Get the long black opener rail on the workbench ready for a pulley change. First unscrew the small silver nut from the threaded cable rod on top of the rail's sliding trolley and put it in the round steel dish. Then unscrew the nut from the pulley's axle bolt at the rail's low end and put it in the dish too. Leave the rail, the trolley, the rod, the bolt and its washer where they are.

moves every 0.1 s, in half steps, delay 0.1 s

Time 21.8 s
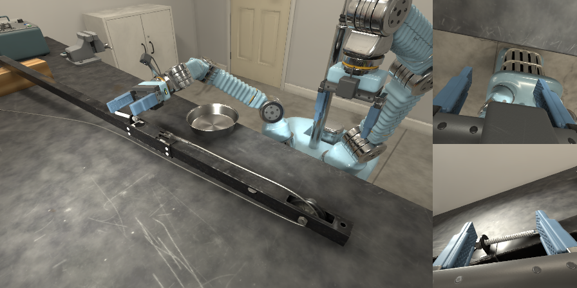C537 R431570384447501415417519552088e481592508 L562576364500600500429500570094e621558399

R513494507506478509500
R514494503501488507500
R510496502500494503500
R504498501500498500500
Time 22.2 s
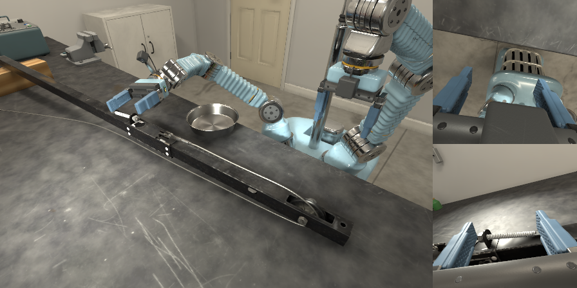C537 R433570385458502409410513542088e484589511 L562576364500600500429500570094e621558399

hold
R503496500
R501496499499500499500
R497500500495500489500
R493504501490500479500
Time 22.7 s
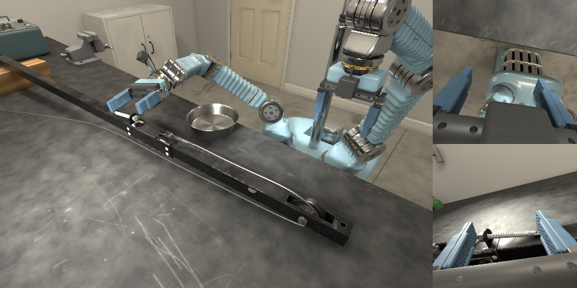C537 R433570385458502409410513541088e484589511 L562576364500600500429500570094e621558399

R494502503492502483500e492512497
R497504503496506490500
hold
R500506503500506497500
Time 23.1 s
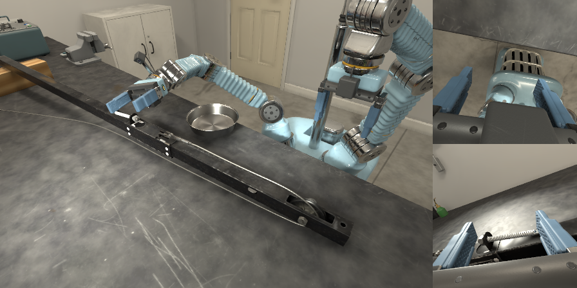C537 R432570385457501410412524542088e483590511 L562576364500600500429500570094e621558399

R503504503504504501500
R503500503506502506500
R504498504508498511500
R504498504508496514500
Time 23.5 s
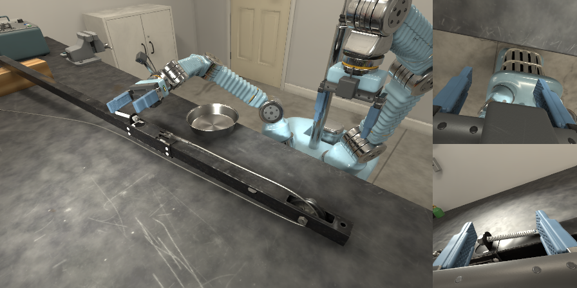C537 R432570385456501410412520544088e484589511 L562576364500600500429500570094e621558399

R506496503507496510500
hold
hold
hold
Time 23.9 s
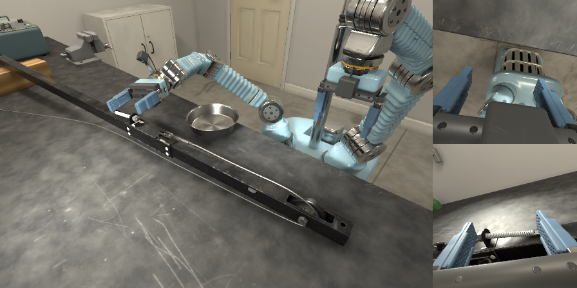C537 R433570385458502409410513542088e485587511 L562576364500600500429500570094e621558399

R501504499
R500512494499500499500
R499512493499506499500
R497508494499512496500
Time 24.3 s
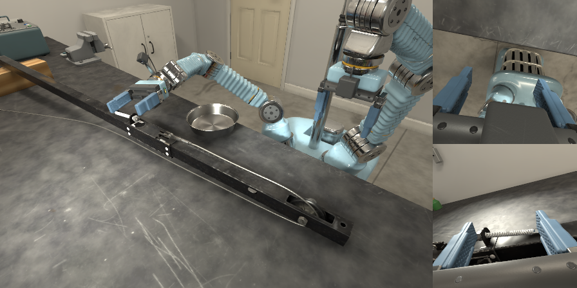C537 R433571385457501410410513543088e485588511 L562576364500600500429500570094e621558399

R494506494499516493500
R493504496497516491500
R492506494499516493500
R490506496500516494500
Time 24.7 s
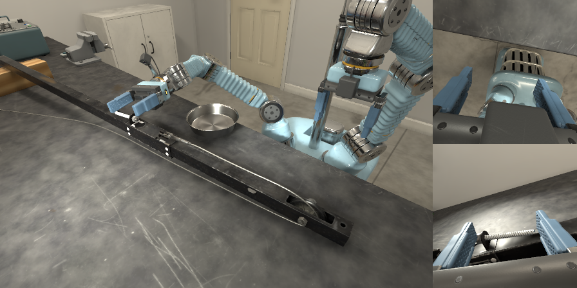C537 R432570384448501415416516552088e483590509 L562576364500600500429500570094e621558399

R492504500497510491500
R494502503496500490500
R500498506501486496500
R504496507507476504500
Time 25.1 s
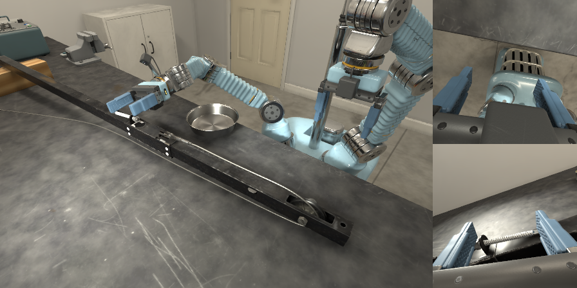C537 R431570384447502415417519552088e483589508 L562576364500600500429500570094e621558399

R510494507506474509500
R513494504503478509500
R510502502501490504500
R504512499500500500500
